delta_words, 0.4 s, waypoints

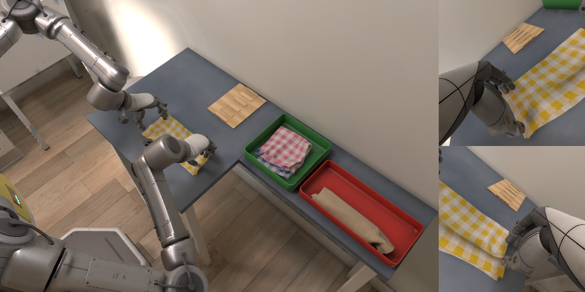R -132 923 584, 3 100 5, 65 -6 75, 26, tips 15 29 134, 25 72 136, 7 72 135, -11 72 131. L -300 926 743, 1 100 0, -78 1 -63, 68, tips 12 -9 134, 25 -92 136, 7 -93 135, -11 -93 131. Base. Camera 968, -6 83 56, 100 7 0

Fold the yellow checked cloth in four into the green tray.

R up 23 tipaway 0 open 1t500500500i500500500m500500500r500500500 L up 22 tipaway 0 open 1t500500500i500500500m500500500r500501500 B500500500
